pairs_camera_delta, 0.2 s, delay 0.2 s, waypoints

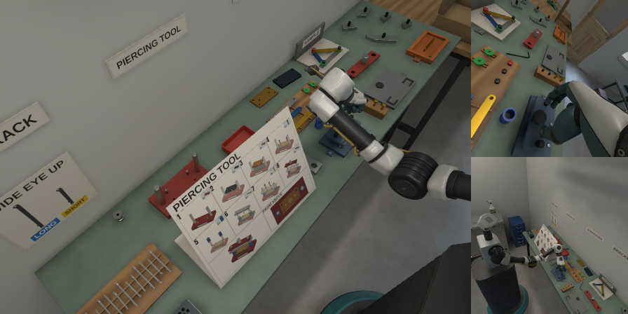R 348 -144 1089, 2 58 81, 79 -51 35, 40, tips 15 20 124, 24 76 125, 6 76 125, -10 40 65, -21 39 59. Base. Camera 917, -2 -58 -82

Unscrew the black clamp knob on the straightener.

position x=+0 y=+18 z=+23 rotation rx=+0.0 ry=+2.9 rz=+4.1 grip=-14 thumb thumb_x=+0 thumb_y=+8 thumb_z=+0 index index_x=+0 index_y=-10 index_z=+0 middle middle_x=+0 middle_y=-12 middle_z=-1 ring ring_x=+0 ring_y=+1 ring_z=+1 little little_x=+1 little_y=+0 little_z=+1 | base forward=+1 left=+0 turn_left=+0.0
